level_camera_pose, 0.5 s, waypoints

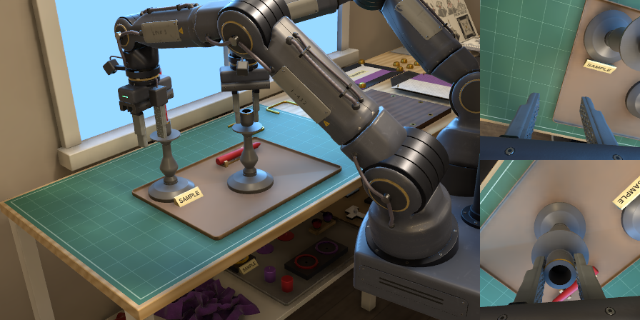R -11 487 1268, 0 100 0, -100 0 -6, 32. L -211 462 1117, 1 100 0, 59 -1 80, 46. Base. Camera 668, -2 43 90, 100 5 0
R497622567500600500400500494032 L447615529501600500559499580046 B500500500

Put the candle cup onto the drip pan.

R497622567500600500428500570022
